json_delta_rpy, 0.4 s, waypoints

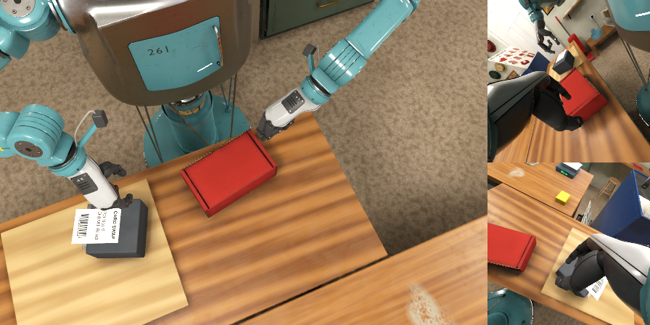R 381 -203 166, -27 31 -91, 95 -6 -30, 22, tips 15 21 125, 15 72 125, 6 44 74. L 362 141 120, 2 -14 -99, -19 97 -14, 28, tips 15 -17 124, 15 -77 125, 6 -43 74. Base. Camera 705 -64 930, -34 13 -93, 37 93 -1

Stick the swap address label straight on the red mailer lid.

{"right": {"position": {"x": 4.6, "y": -41.0, "z": 1.5}, "rotation": {"roll": 0.3, "pitch": 6.7, "yaw": -25.6}, "grip": 0.23, "thumb": {"thumb_x": 0.1, "thumb_y": -0.7, "thumb_z": 0.2}, "index": {"index_x": -0.1, "index_y": 0.2, "index_z": 0.0}, "middle": {"middle_x": 0.0, "middle_y": 0.0, "middle_z": 0.1}}, "left": {"position": {"x": 0.1, "y": 0.1, "z": 0.0}, "grip": 0.30, "thumb": {"thumb_x": 0.1, "thumb_y": 0.1, "thumb_z": 0.0}, "index": {"index_x": 0.4, "index_y": -0.2, "index_z": 0.0}, "middle": {"middle_x": 0.0, "middle_y": 0.0, "middle_z": 0.1}}, "base": {"forward": -0.1, "left": 0.2, "turn_left": 0.0}}
